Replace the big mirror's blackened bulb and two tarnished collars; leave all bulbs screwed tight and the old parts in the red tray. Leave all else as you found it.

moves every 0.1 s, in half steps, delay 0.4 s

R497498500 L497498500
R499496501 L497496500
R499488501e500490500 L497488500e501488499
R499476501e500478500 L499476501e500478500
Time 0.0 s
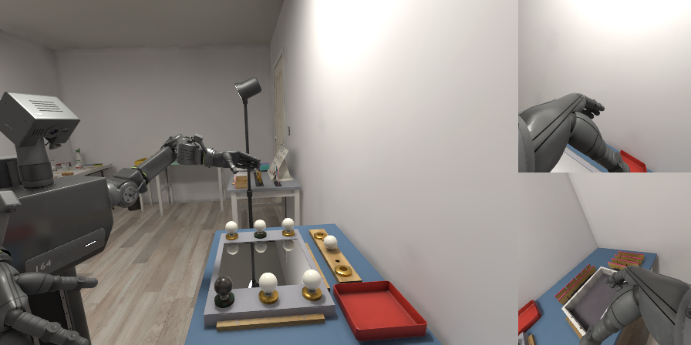C512 R443557314570555546543519412080t513490603i518589604m503590605r489590602l476588586e342553274 L488534434570539440431517430081t513510603i518411604m503411605r489410602l476412586e408524511

R497462500e500464500 L499462501e500464500
R497452500e500456500 L497452503e500454500
R497440500e503448500 L496440501e499444499
R499436501e504444502 L497436500e499440499
R499440501e503446500 L497440500e500442497
R497444500e503446500 L499444501e501446499
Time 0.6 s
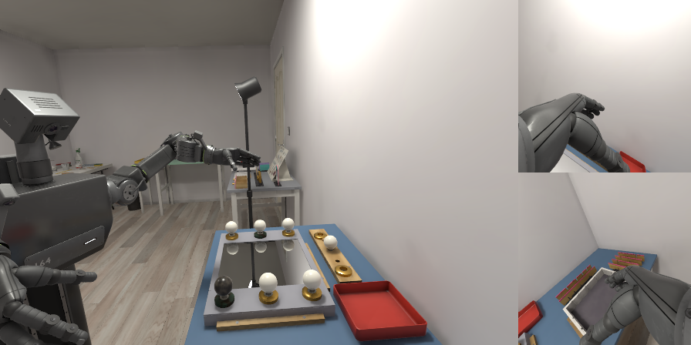C512 R443554314570555546544519412080t513490603i518589604m503590605r489590602l476588586e343550274 L488531434570539440431516430081t513510603i518411604m503411605r489410602l476412586e408521511

R497446500e500448500 L499446501e501446499
R497446500e500446500 L499444501e501446499
R497448500e500448500 L497446500e501446499
R497446500e500448500 L497446500e501446499
R499448501e500448500 L497448500e501448499
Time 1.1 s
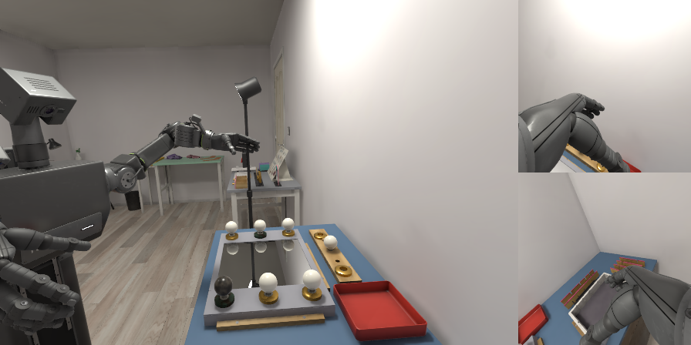C512 R443542314570555546544519412080t513490603i518589604m503590605r489590602l476588586e343538274 L488518434570539440431517430081t513510603i518411604m503411605r489410602l476412586e408509511

R499450501e503450500 L499450501e501450499
R499448501e503450500 L499448501e500450500
R497448500e501452499 L499450501e500450500
R497450500e500452500 L496450501e500450500
R497450500e500452500 L496450501e501450499
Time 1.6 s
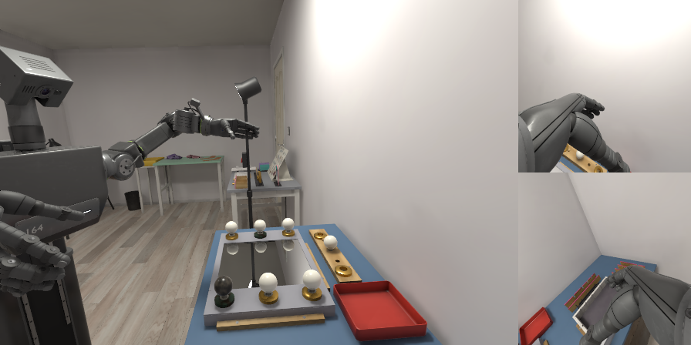C512 R443530314570555546544519412080t513490603i518589604m503590605r489590602l476588586e343525274 L488506434570539440431517430081t513510603i518411604m503411605r489410602l476412586e408496511

R499450501e500450500 L496450501e501448499
R499448501e500448500 L497448500e501446499
R499448501e500448500 L499448501e501446499
R497448500e500448500 L499446501e501446499
R497446500e500448500 L499446501e501446499
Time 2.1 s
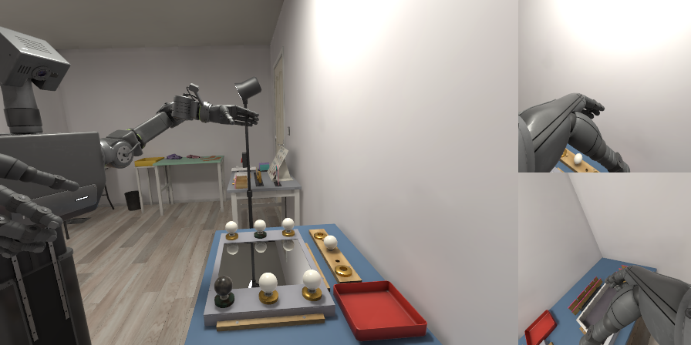C512 R443519314570555546544519412080t513490603i518589604m503590605r489590602l476588586e343515274 L488496434570539440431517430081t513510603i518411604m503411605r489410602l476412586e408486511

R497448500e500448500 L497448500e501448499
R497456500e500452500 L497456500e503452500
R497468500e499462499 L497468500e503462500
Le504478502
hold
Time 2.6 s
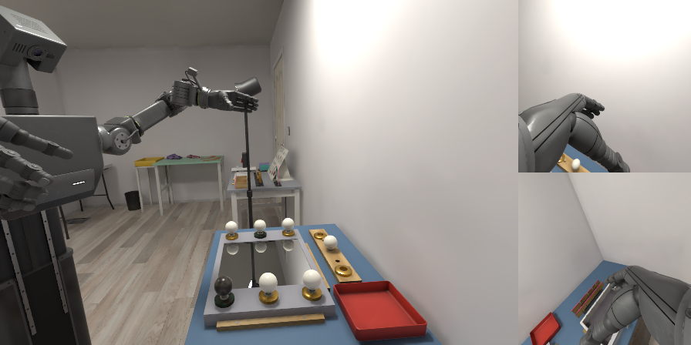C512 R443509314570555546543519412080t513490603i518589604m503590605r489590602l476588586e343506274 L488486434570539440431517430081t513510603i518411604m503411605r489410602l476412586e408477511

hold
hold
hold
B502502505
R497498503 B506505514
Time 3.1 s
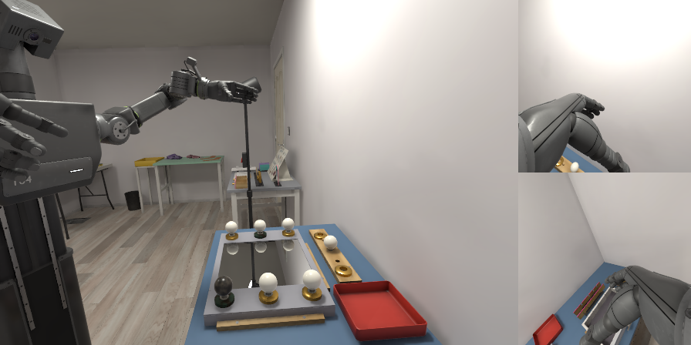C512 R443503314570555546543519412080t513490603i518589604m503590605r489590602l476588586e342498274 L488480434570539440431516430081t513510603i518411604m503411605r489410602l476412586e408470511

B511510525
B516515536
B520520546
R504498507 B523524556
B526527564
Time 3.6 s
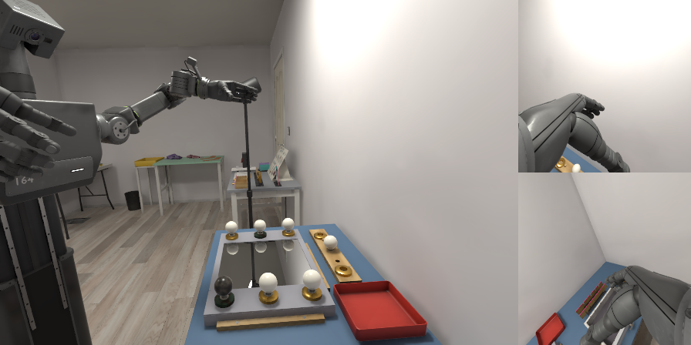C512 R446503317569555548546519413080t513490603i518589604m503590605r489590602l476588586e345498274 L488479438572539442433517428081t513510603i518411604m503411605r489410602l476412586e408470513

L494498506 B529530572
B532532577
B533535581
B534536583
B534537585
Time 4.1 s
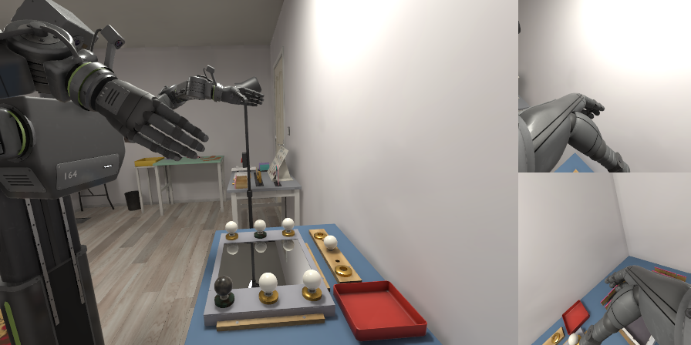C512 R476503346558555560561519423080t513490603i518589604m503590605r489590602l476588586e381498284 L495480473581539456447517417081t513510603i518411604m503411605r489410602l476412586e402470529

B534536585
B534535583
B532533579
B530531574
B528529567
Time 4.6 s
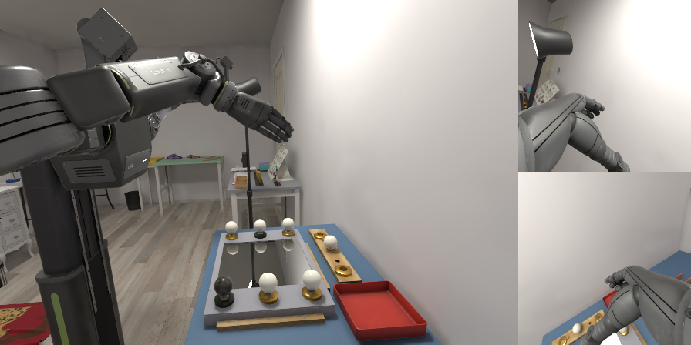C512 R509504400539555574581519444080t513490603i518589604m503590605r489590602l476588586e435498313 L490480527590539482474517405081t513510603i518411604m503411605r489410602l476412586e385470554

B525525560
B521521551
B517517541
B513513530
B508508519
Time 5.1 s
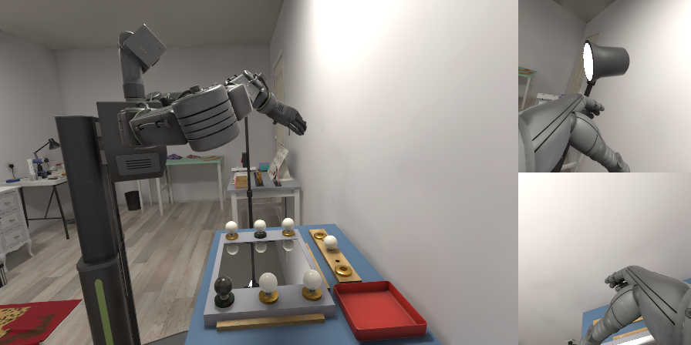C512 R524503460516555582593519469080t513490603i518589604m503590605r489590602l476588586e482498361 L471480577592539508501516401081t513510603i518411604m503411605r489410602l476412586e359470574

B504503509
hold
hold
hold
hold
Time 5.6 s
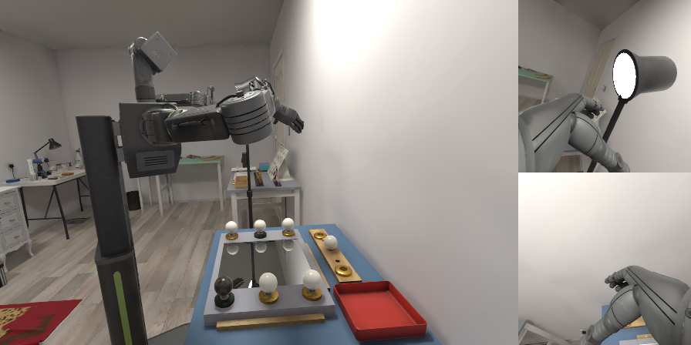C512 R525503482508555583596519478080t513490603i518589604m503590605r489590602l476588586e493498377 L460480593591539517511516402081t513510603i518411604m503411605r489410602l476412586e351470579

hold
hold
hold
hold
hold
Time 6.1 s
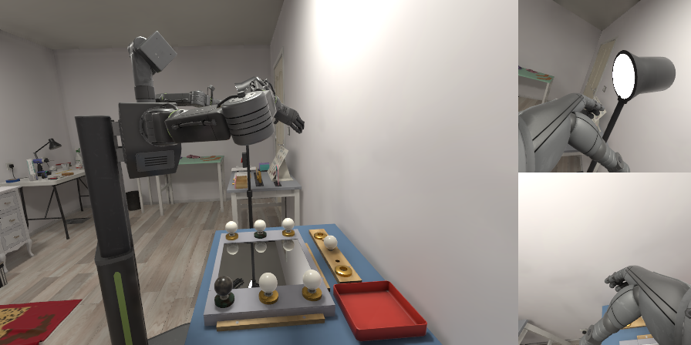C512 R526503481508555583596519478080t513490603i518589604m503590605r489590602l476588586e494498378 L461480592591539517511517402081t513510603i518411604m503411605r489410602l476412586e351470579

Rr500499500
Ri501500500m501500500r500483501l501493503
Ri502500500r501456489l503469505
Rm502500500r502447464l506449488
Rr502464455l505454464
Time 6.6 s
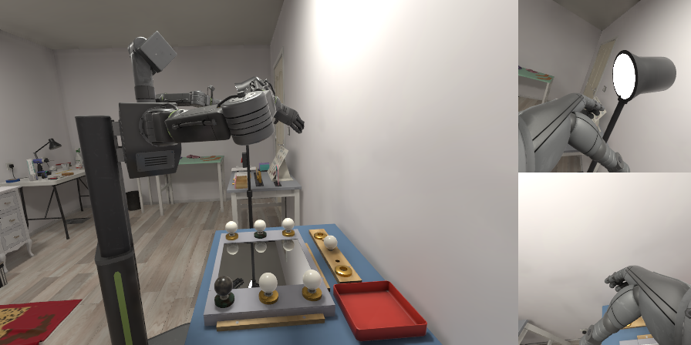C512 R526503481508555583596519478080t513490603i518589604m503590605r489590602l476588586e494498378 L461480592591539517511517402081t513510603i518411604m503411605r489410602l476412586e351470579

Rr501488466l505478461
Rl501497476
Rr500500496l500500494
Rl500500498
Rr500500499 Lr500501500
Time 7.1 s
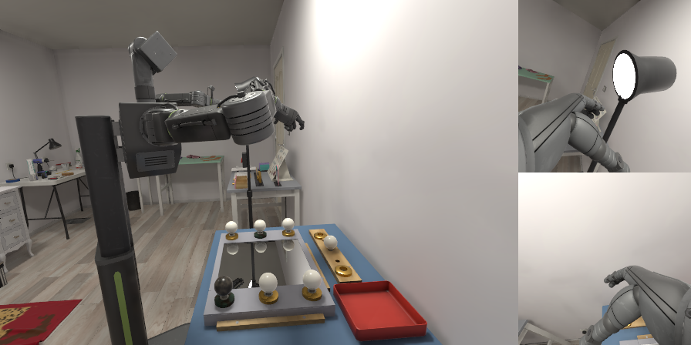C512 R526503481508555583596519478080t513490603i520589604m505590605r491533564l483532565e494498378 L461480592591539517511517402081t513510603i518411604m503411605r489410602l476412586e351470579

Li501500500m501500500r500517501l501507503
Rl500500499 Li502500500r501544490l503531505
Lm502500500r502553464l506551488
Lr502537457l505546464
Ll505522461
Ll501503476
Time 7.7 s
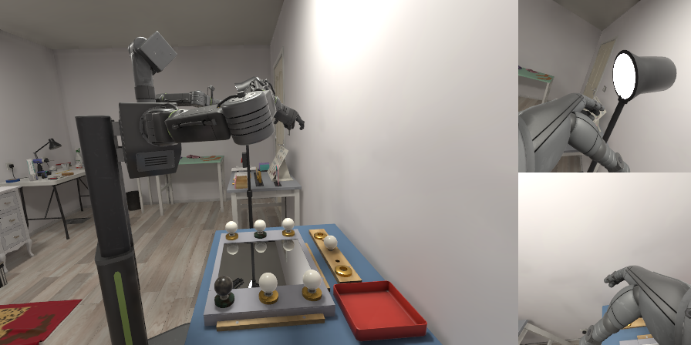C512 R526503481508555583596519478080t513489603i520589604m505590605r491534556l482533551e494498378 L461480592591539517511517402081t513510603i518411604m504411605r489421603l477417588e351470579

Lr500500497l500500494
R499502496t500503501i500495501m500497500 L497502500t500498501i500505501m500503500r500499496l500500497
R506516483497502503500t500508501i500492501m500492500 L493524498496506501500t500492501i500508501m500508500r500499496
R515536466491504505500t500510501m500490500 L489552500490512501500t500490501m500510500
R521564441488506508500t500505500i500495500m500495500 L480594500486522503500t500493500i500505500m500505500
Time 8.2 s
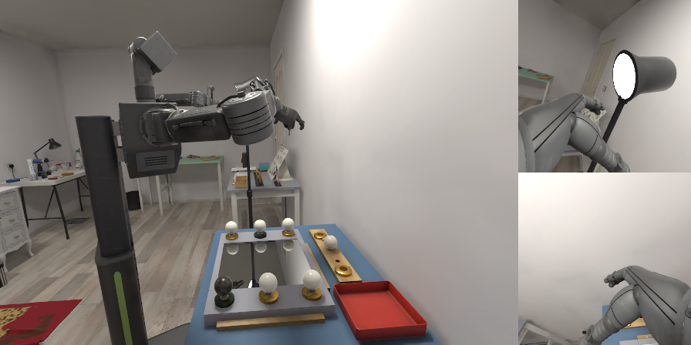C512 R526503481508555583596519478080t513489603i520589604m505590605r491534556l482533550e494498378 L461480592591539517511517402081t513511603i520411604m505411605r492467560l482467552e351470579

R523588420488508511500t500501500i500499500m500499500 L476628498483530505500t500499500i500501500m500501500
R521606403491510511500t500510501i500494501m500495500r500500499l500500499 L482652481488542511500t500490501i500506501m500505500r500500499e471762511
R515612394494514511500t500502500i500499500m500498500r501500500l501500500 L494654462498552516500t500499500i500501500m500502500r500500499
R510616391495514513500t500508500i500497500m500497500r500500499l500500499 L517626434521560522500r499500500
R504612391497514511500t500497499i500502499m500501500r500500501l501500500 L536588413541562522500r500500501
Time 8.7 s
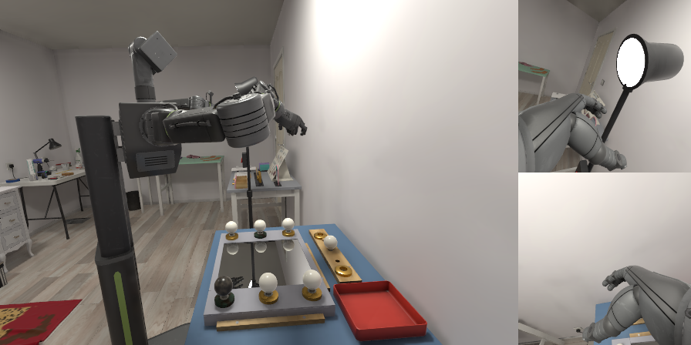C512 R529513473508559580594521475070t513498604i520580605m505581605r491534556l482533550e489500372 L458493592591541505501510401069t513501604i520420605m505419605r492466556l482467550e346488583

R495600399494512511500 L546552406552558520500e521452519
R488586412493510513500 L544532413552552514500e538486519
R479576423490508512500 L543522420549548511500e555538514
R466578421485506517500 L549518409555552508500e572570512
R454586411480506519500 L559516391563560509500
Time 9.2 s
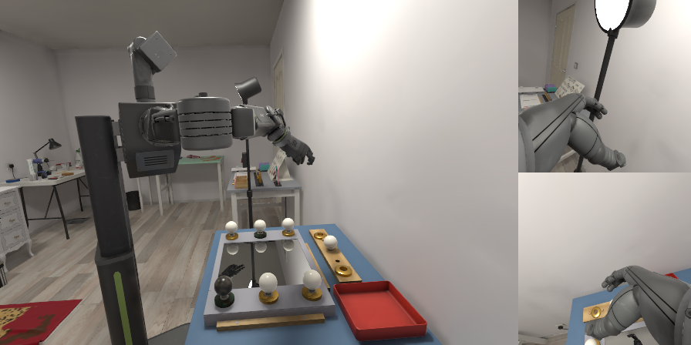C512 R531536451510563577589528465063t513502604i520578605m505578605r492534556l482533550e472500358 L462518578580555477460522411066t513500604i520421605m505421605r492466556l482467550e345513582

R440592402474506525500 L565514374572568506500
R430592398470504529500e448480480 L567514364575572503500
R420588402467502532500e454480483 L564516359576574499500
R413586406465502533500e462482489 L561518356575576497500
R407582409464500535500 L556522353574578496500
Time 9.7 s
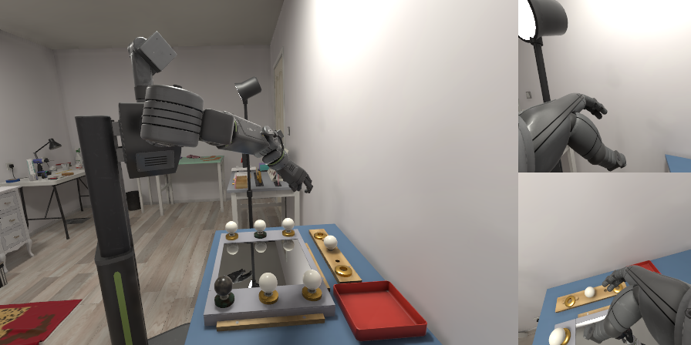C512 R526552435507570571584534458065t513501604i520579605m505579605r492534556l483533550e463498353 L472523560567569475432546443066t513500604i520421605m505421605r492466556l482467550e356523584

R404582409464500537500 L549528351574580493500
R403580410467500537500 L542534350572582492500
R402580411468500536500 L535542348571584490500
R403576413474502533500 L526552351570584492500
R407570417478502529500e494490500 L519560355567586492500
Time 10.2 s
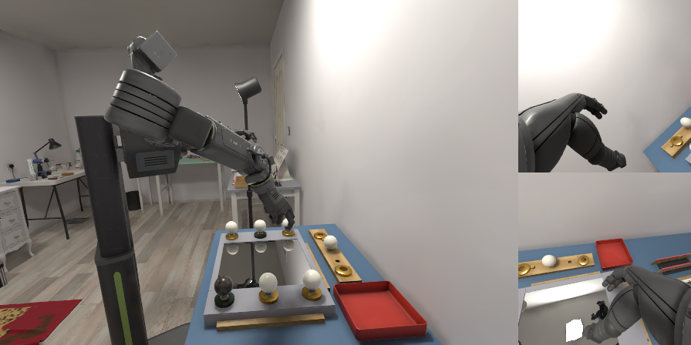C512 R508572414490585552575541448065t513501604i520579605m505579605r492534556l483533550e453493350 L485528530556581483420558515066t513500604i520421605m505421605r492466556l482467550e382531585

R415560429483502522500e494494500 L509572362567588492500
R428548442487500518500e497496500 L502582368564590492500
R443536458490500512500e500498500 L493594380564590494500
R458524471494500508500 L487602394562592496500
R472516482 L481614413562592499500
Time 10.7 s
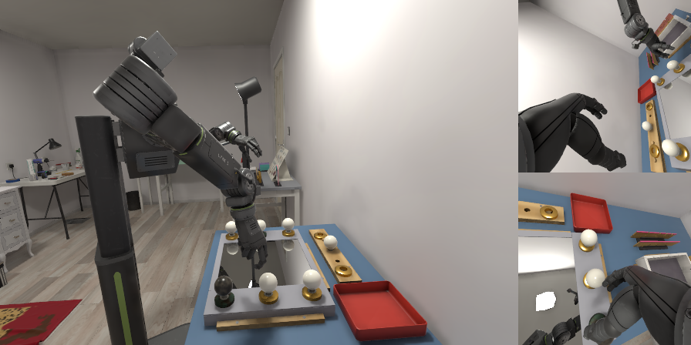C512 R486590394468588534563547438065t513501604i520579605m505579605r492534556l483533550e450489350 L492540495554584492461533586066t513500604i520421605m505421605r492466556l482467550e416524577

R482510490498502504500 L477622433561594500500
R489504494 L478628463562592504500
L480630491564590506500
L488622522561584508500
L493608542558574508500
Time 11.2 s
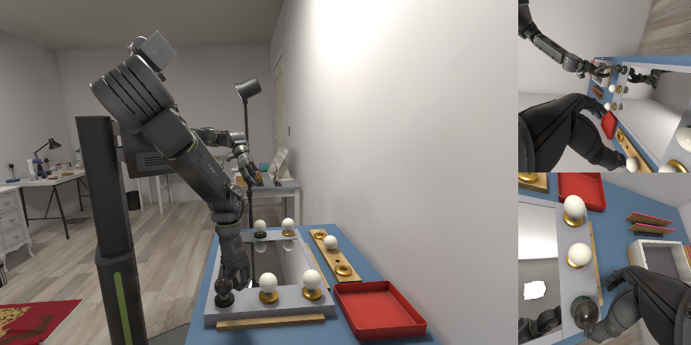C512 R478595387463588531560548436065t513501604i520579605m505579605r492534556l483533550e450488350 L491559475553585495519494598066t513500604i520421605m505421605r492466556l482467550e434518564

L497588552549560508500e515530449
L500568552541546505500e505546459
L500550544530532502500e498542474
L502534534523522501500
R497500500 L502520523516514499500
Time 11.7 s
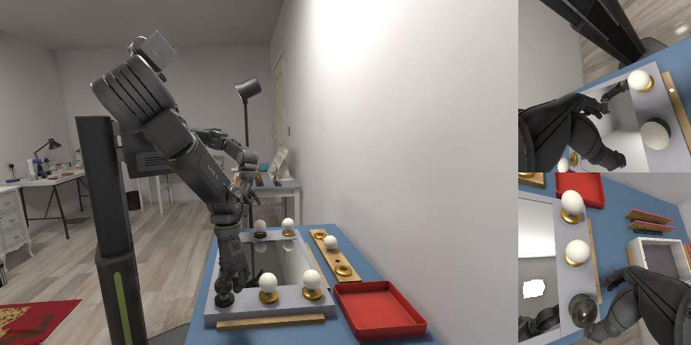C512 R477596387462587531559548435065t513501604i520579605m505579605r492534556l483533550e450488350 L488586476547588503571460558066t513500604i520421605m505421605r492466556l482467550e445519546

L500512514510510499500
L498506507
hold
L497500503
hold
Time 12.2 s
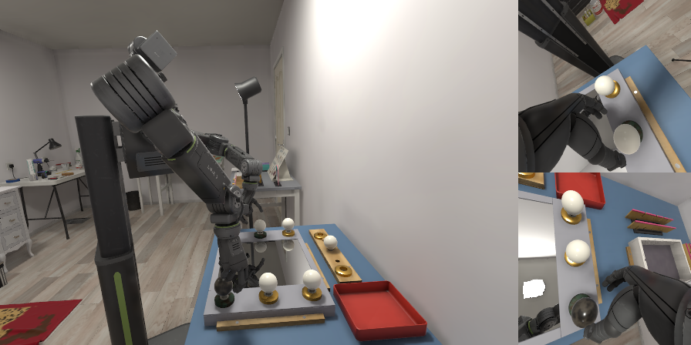C512 R477596387462587531559548435065t513501604i520579605m505579605r492534556l483533550e450488350 L489595483547588510582453533066t513500604i520421605m505421605r492466556l482467550e446525541

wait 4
R496498501 L496498501
hold
hold
R496498501
L497498500
hold
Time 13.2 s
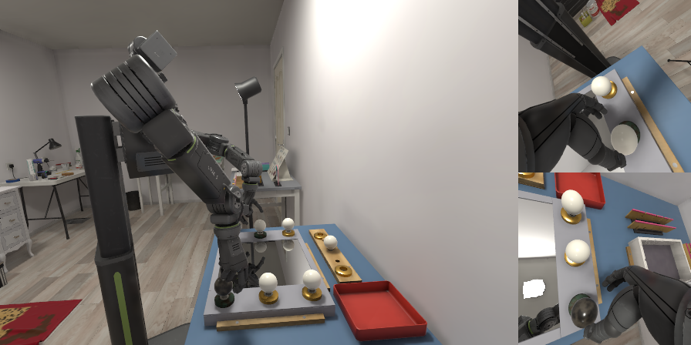C512 R477596387462587531559548435065t513501604i520579605m505579605r492534556l483533550e450488350 L489596484547588510582452531066t513500604i520421605m505421605r492466556l482467550e446526541

hold
R491514505t500501500i500498500m500498500 L506514503t500497500i500501500m500501500e497518491
R484530510 L515530505t500491501i500504501m500504500r500500499e493536481
R478542515 L521542505t500496500i500501500m500502500e494544473
R480542517t500503500i500497500m500498500 L524544505t500492500i500504500m500504500r500500498l500500499e496534470
R483536514t500506501i500497501r500500499 L520538503t500502500i500502500m500501500r500500501l500500501
R486528511t500511501i500494501m500496500r500500498l500500499 L515530505t500496500i500501500m500504500r500499500l500499500
R488520508t500505500i500495500m500496500r500500499l499500500 L508520503t500499500i500501500m500502500r500500501l500500501
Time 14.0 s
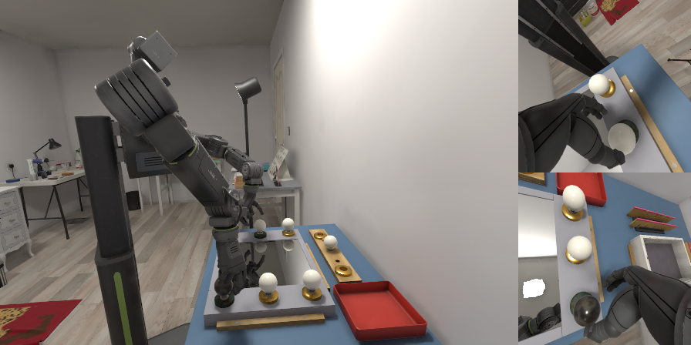C512 R475599388462587531559548435063t513501604i520577605m505577605r492534556l483533550e451489350 L490599485547588510582452531059t513495605i520423606m505424605r492466556l482467550e445528540

R491514505t500508500i500490500m500491500r500500501 L506512503t500492500i500506500m500507500
R496508504t500499500i500501500m500497500r500500501l500500501 L501506501t500497500i500510500m500510500
Rt500506500i500501500m500498500r500500499l501500500 L500502500t500501500i500510500m500505500
Rt501513499i500499500m500498499r500500497l501500498 Li500504500m500500499
Rt501518498i500494500m500495499 Lt500493499i500500499m500502499r500500499l500500499
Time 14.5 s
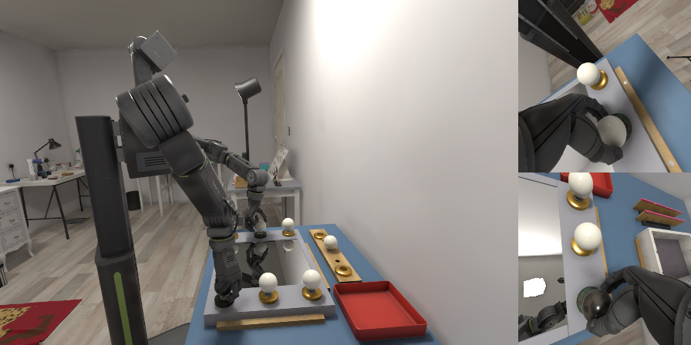C512 R472606390462587531559548435049t513508605i520569605m505571605r492534555l482533550e458495351 L495606485547588510582452531051t513491605i520427606m505428605r492466556l482467550e445533535

Rr500500497l501500498 Lt501486499i500505499m500506499r500500497l501500498
Rt502520497i500492499m500492499l501500498 Lt501481497i499508498m500509498
Rt502520496i499491498m500491498r500500498 Li499509499m500509498l501500498
R499500499499494499500r500500498l500500498 L497498500500496500500t501481497i499510499m500511498r500500498l501500498
R500498500499470499500i499493499m500493499r500500498l500500498 L499498499500472500500r500500498
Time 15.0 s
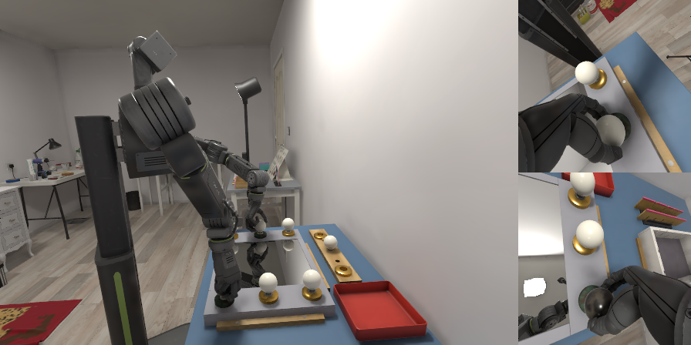C512 R472606391462587531559548435044t512510605i520567606m505567605r492533553l482533548e458496351 L495606485547588510582452531045t513490604i520432605m505432605r492466555l482467550e445534534

R501498501499440499500r500500498 L499498496500440500500r500500498l500500498
R503498506500402500500r500501498l500501498 L502498493500402500500t502482497r500500498l500500498
R503498509501374499500 L503498492500376500500e496510496
R501498510501358499500t497520497 L506498492500360500500t505481497r500500498l500500498e496510496
R498498510500352497500 L506498494500354500500e497508497
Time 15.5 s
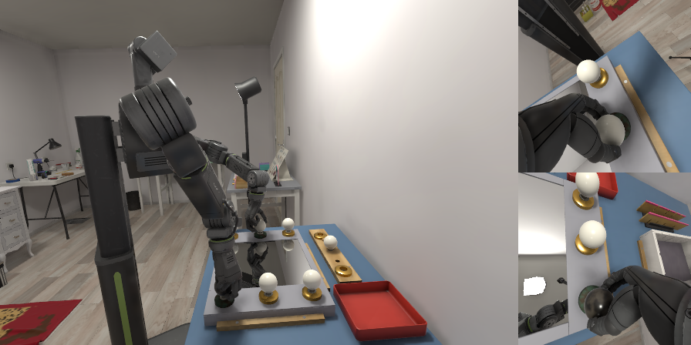C512 R472606391460587527564548440043t514510604i519566605m505566605r492533550l483533545e458496351 L495606485546588514579452538043t511489604i520433605m506433605r492467552l483467547e445534534

R496498510499350499500m500493498r499501499l500501499 L507498496500352500500
R491498508499350499500 L507498499499352499500m499509498r500499499l500499499
R490500507500350500500 L506498500500352497500
R489500505500350500500 L506498503500352497500
R489500503500350500500 L506498503500352500500e493514496
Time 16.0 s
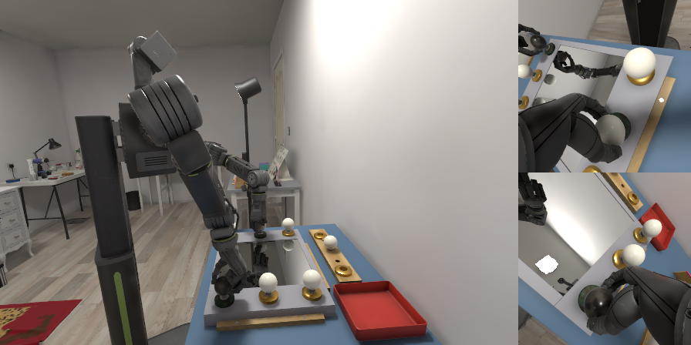C512 R472606391456587480584548524043t514511604i520567605m505566605r492534548l482534543e461494353 L495606485512587547509452587043t513489604i520434605m505434605r492467549l482467544e444536533

R487500498500350500500r500501499 L506498506500350500500r499499499l500499500
R486500497500350500500 L504498507500352500500e501498499
R487500495500350500500 L501498507501352499500e503494500
R489500491500352500500 L500498508501352499500e507486502
R490500490500352500500e521490513 L497498508501352499500e508484503
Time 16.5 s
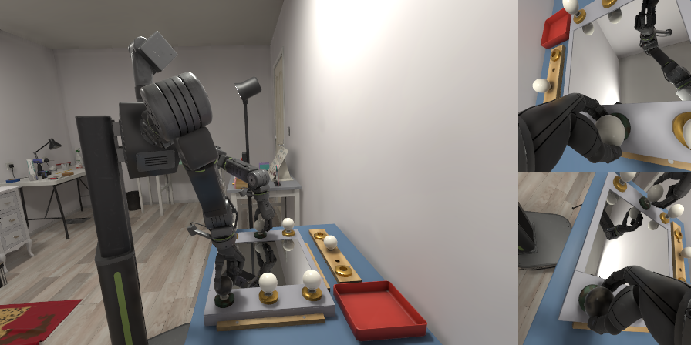C512 R472606392498587451518548586043t513512605i520568605m505567605r491535547l482535543e466493355 L496606485464587533427452549043t512489604i520434605m504434605r492466548l482466543e442540533

R492500488500350500500e521490513 L494498508501352499500e508482503
R495500489500350500500t501517497i500490499m500489498e522492515 L493498507501352499500e514472503
R496500487499350501500e524492516 L491498505500352500500e516466502
R499500487499350501500 L490498504500352500500e517464500
R500500486499350501500 L489498503500352500500e514470497
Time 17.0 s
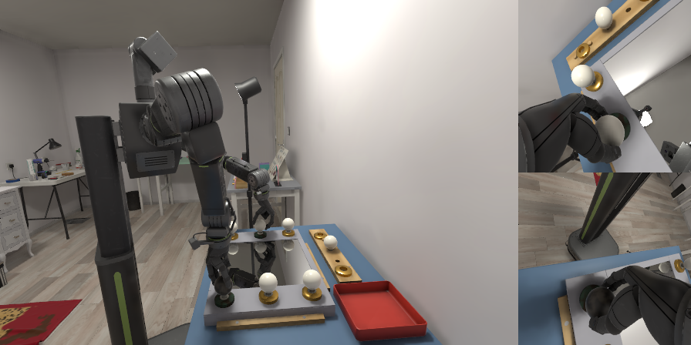C512 R471606391539587471440549563043t511513604i520568605m505568605r491536547l482535543e469491357 L496606486453588489419452467043t511489604i520434605m504434605r491465548l482465543e443538533

R503500489500354500500t503518497i499491499 L487498501501354501500e511476497
R503500489499370499500 L489498500501370501500e507488496
R503500492499392499500t503514498i499494499m500493498 L490498498501394501500t504486498i499508499m501508498r500499499e503496497
R503498494497430500500t501505500i500498500m500498500 L493498498501432501500t501495500i500503500m500503500e500500497
R502498496499468501500t500501500i500501500m500501500 L496498498499470501500t500501500i500499500m500499500r500501500
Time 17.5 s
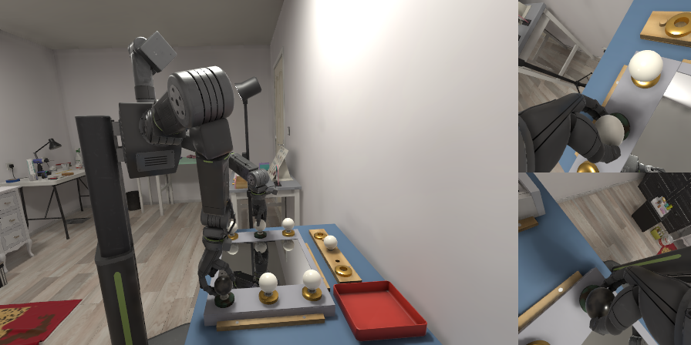C512 R471606391544587521416548476043t510512604i520567605m505568605r491536547l482535543e474489360 L495606486488588453490452413043t511489604i520433605m504434605r491465548l482465543e445532534

R499498499500516500500t499500500i500502500m500502500 L500498500499516501500t499502500i500499500r500501500
R494500503500556500500t500499500i500503500m500503500 L503498500499556501500t500502500i500499500m500499500
R491500505499594499500t501499500i500503500m500503500 L506498500500594500500t500503500i500499500m500499500
R490500507500620500500t502495500i500506500m500505500r500499501l500500501 L506498500500620500500t500505500i500495500m500495500r500500501l500500501e499504496
R493498510500634500500t502495500r500498503l501498502 L507500499500634500500t501505500i500494500m501494500r500501503l500501503
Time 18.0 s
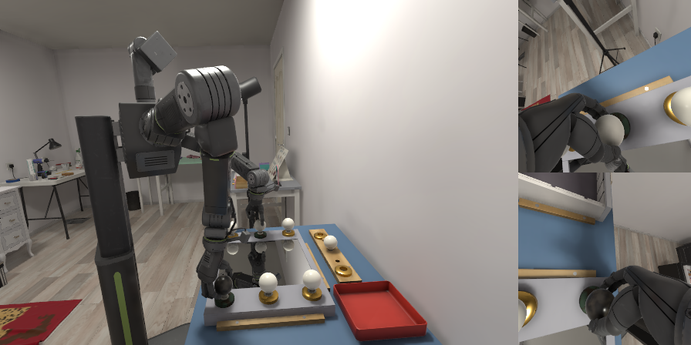C512 R472606390525587542444548433046t509509604i520567605m505568605r491536547l482535543e476488362 L495606486516588455540452422046t511490604i520431605m504432606r491465547l482465543e446531534

R494498511500640500500t502496500r500499505l500499504 L506500497500640500500t501503500i500496500e493514498
R495498513500640500500t502499500l500499503 L504500496500642500500i500499500m501499500r500501505l501502503e493518498
R497498511500642500500r500500502 L502498493499642499500t501500500r500500504l501501503
R500498511501642499500r500500502l500500503 L502498493499642499500e492516500
R500498508500642500500 L500498492499642499500r500500502e492518497
